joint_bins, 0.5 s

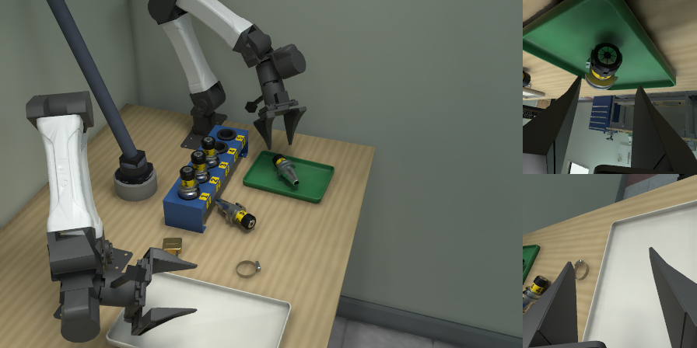R joints -60 -21 156 44 21 116, 292 -356 124, 81 46 -35, 32 -86 -40, 75. L joints 11 -25 141 31 67 -31, 299 205 68, 42 -48 -77, 76 65 0, 54. Camera 577 -950 851, -22 77 -60, 96 28 2

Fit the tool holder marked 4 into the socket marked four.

128 128 128 128 128 128 255 85 104 97 176 112 116 185
